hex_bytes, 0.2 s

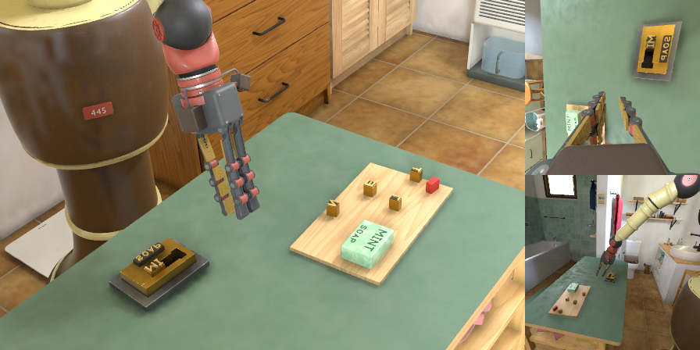R -89 689 904, 20 93 -32, -78 35 52, 27. Camera 1592, -4 58 81, 100 7 0

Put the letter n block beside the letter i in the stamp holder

59F6B482E80F7B0747CB5
